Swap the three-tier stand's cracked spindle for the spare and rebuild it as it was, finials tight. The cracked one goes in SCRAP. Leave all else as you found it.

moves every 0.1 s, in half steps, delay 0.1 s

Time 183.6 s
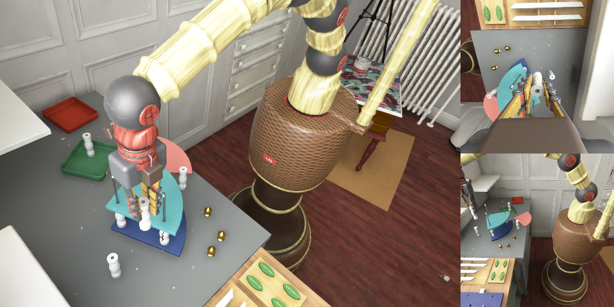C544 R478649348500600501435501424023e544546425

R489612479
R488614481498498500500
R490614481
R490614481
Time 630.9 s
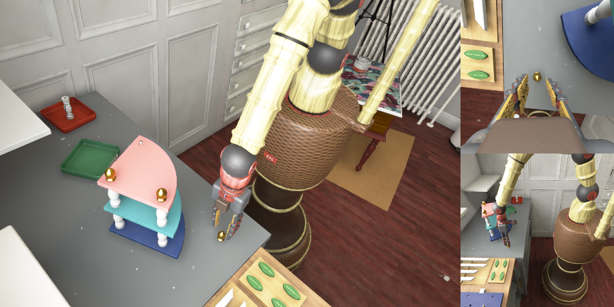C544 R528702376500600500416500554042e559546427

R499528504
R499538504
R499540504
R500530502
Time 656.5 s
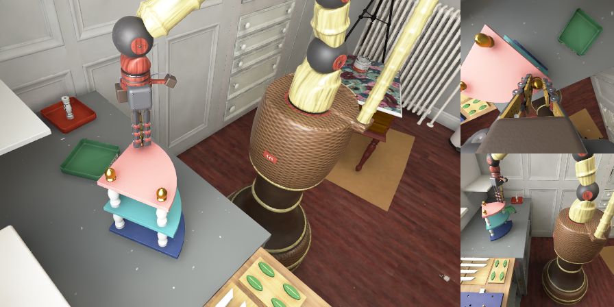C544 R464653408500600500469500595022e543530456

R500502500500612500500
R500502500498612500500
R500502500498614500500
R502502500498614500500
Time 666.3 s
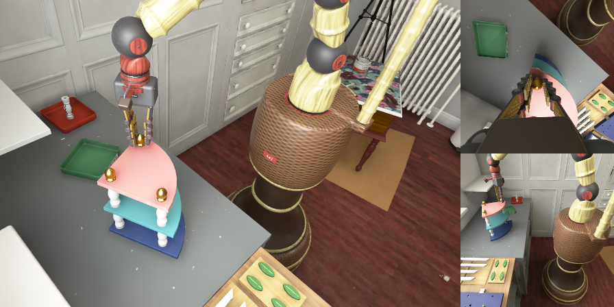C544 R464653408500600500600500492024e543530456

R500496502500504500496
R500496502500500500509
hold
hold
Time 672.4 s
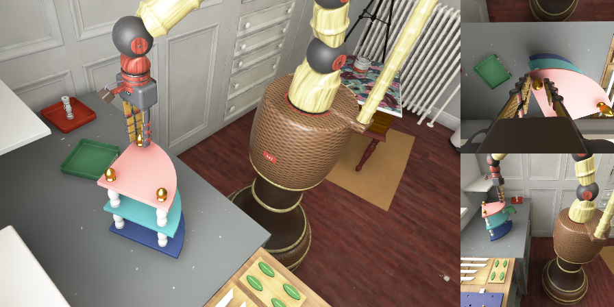C544 R464653409500600500576500435035e543530456

hold
hold
hold
R501498502500492500500
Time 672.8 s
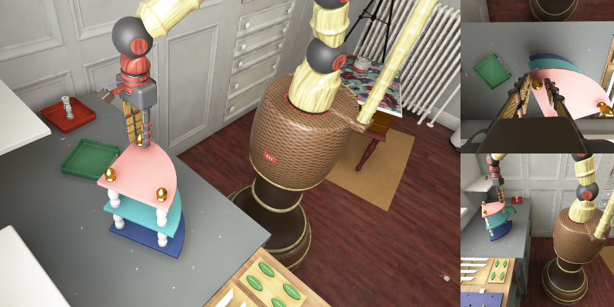C544 R464653408500600500576500435035e543530456

R501498502500476500500
R502498500500450500500
R502496500500420500500
R502496500500396500500
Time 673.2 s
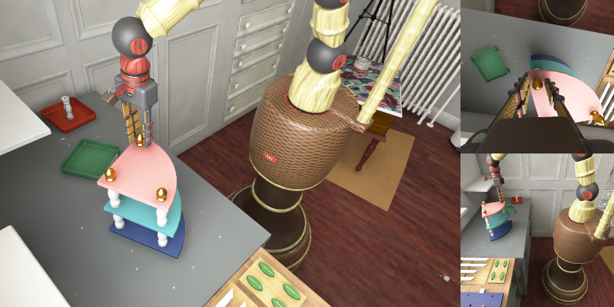C544 R464653408500600500589500455034e543530456

R502496500500384500500
R504496501500382500500
R504496501500380500500
R501496502500380500500
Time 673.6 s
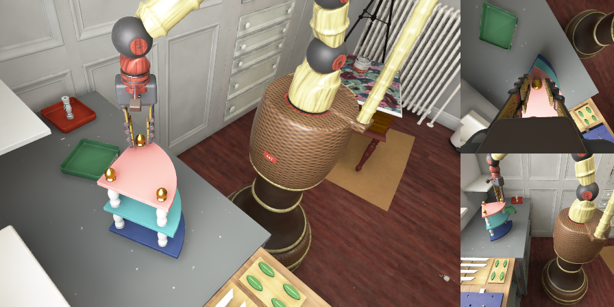C544 R464653408500600501595500532034e543530456

R501496502500380500500
R501498502500382500500
R502498500500382500500
R502496500500386500500
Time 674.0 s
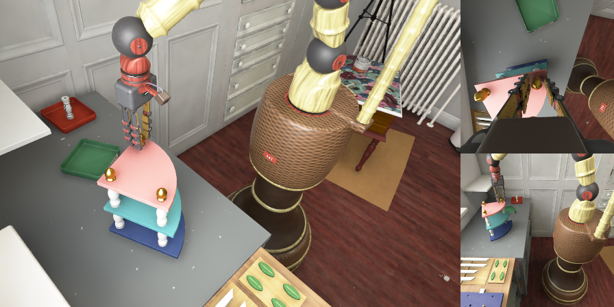C544 R464653409500600500541500591034e543530456

R502496500500394500500
R504496501500414500500
R504498501500442500500
R502496500500468500500
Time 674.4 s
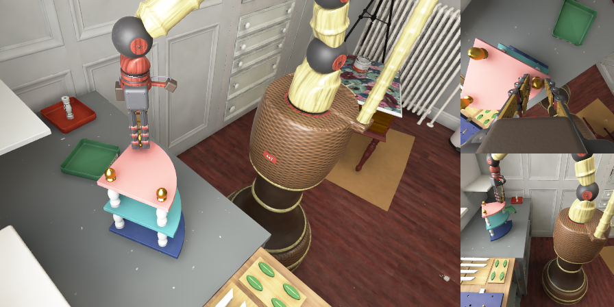C544 R464653408500600500475500597034e543530456

R502496500500486500500
hold
hold
hold
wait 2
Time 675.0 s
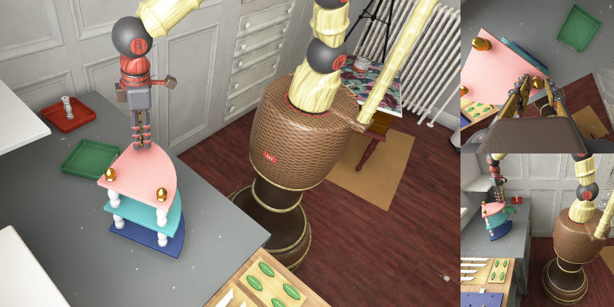C544 R464653408500600500466500594034e543530456

R500498500
hold
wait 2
R504496501500500502466
hold
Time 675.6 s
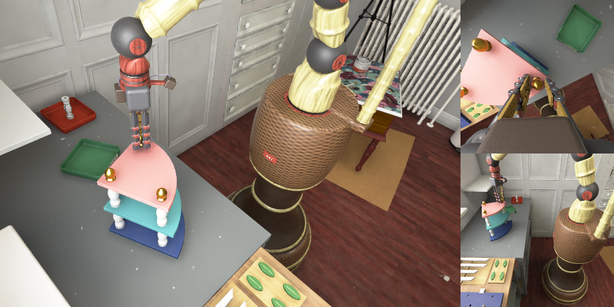C544 R464653408500600500466500594034e543530456

hold
hold
hold
hold
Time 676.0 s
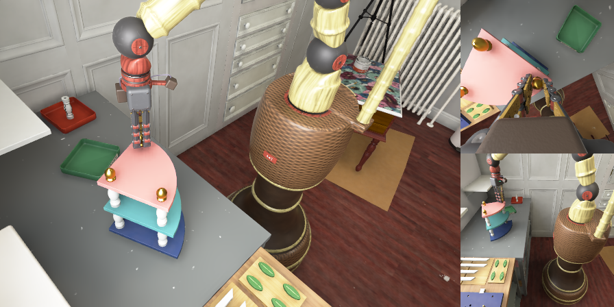C544 R464653408499600500466499594023e543530456

R502502499
R502506499498504500500
R503508497498516500500
R503508497498530500500
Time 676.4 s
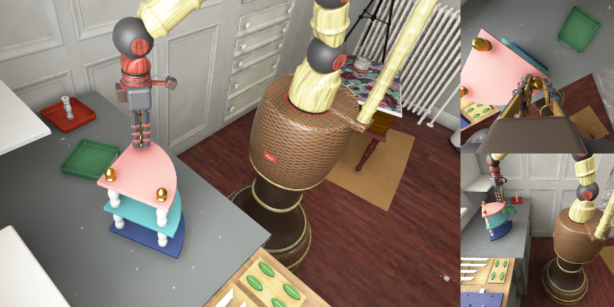C544 R464653408499600500467499594022e543530455

R503508497499532498500
R502508499499526498500
R502508499498516500500
hold
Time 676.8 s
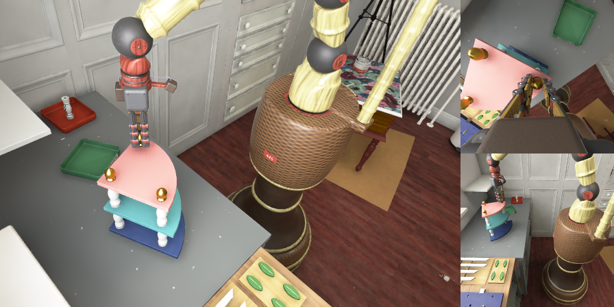C544 R464653408500600501482499598022e542531455

hold
R502504499498504500512
R502500499
R502498500
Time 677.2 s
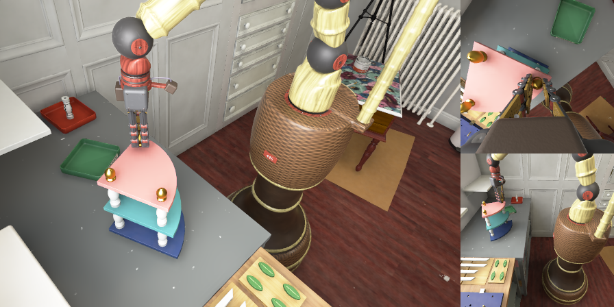C544 R464653408500600501486499599022e543531455

R502494500
hold
hold
hold
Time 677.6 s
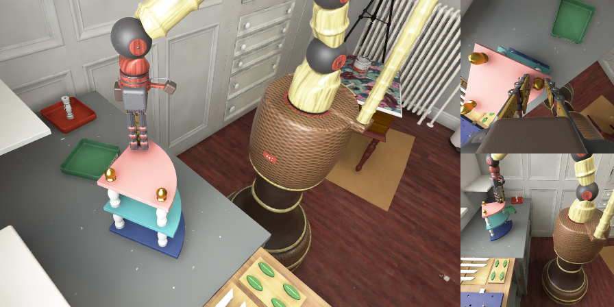C544 R464653408500600500487500599035e543530456

hold
hold
hold
hold
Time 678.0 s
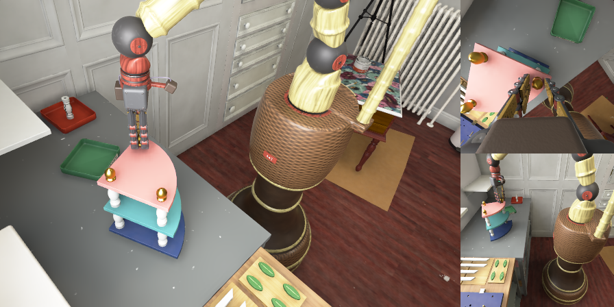C544 R464653408500600500487500599035e543530456

hold
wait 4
R503498503500500500466
hold
hold
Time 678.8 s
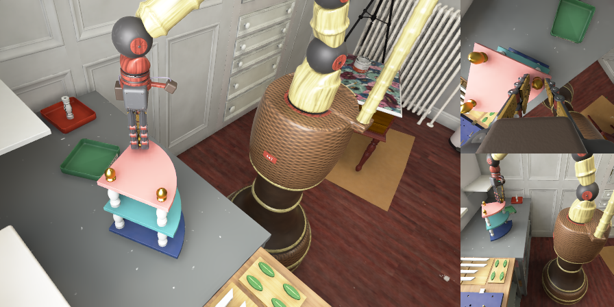C544 R464653408500600500487500599035e543530456

hold
hold
R502496500
hold
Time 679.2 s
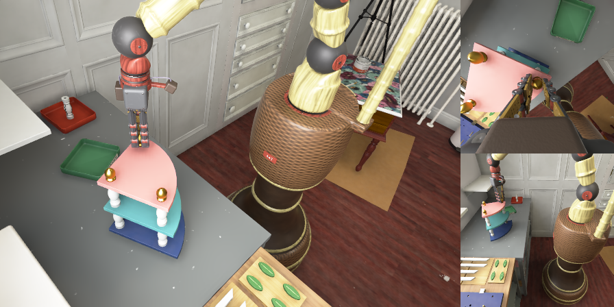C544 R464653408500600500487500599023e543530456

hold
R502500499
R502506499
R502506499500508500500
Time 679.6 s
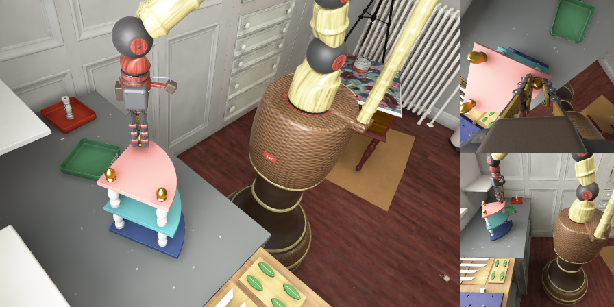C544 R464653408500600500487500599022e543530456

R502508499500518500500
R502508499500528500500
R502508499498532500500
R504508499498528500500
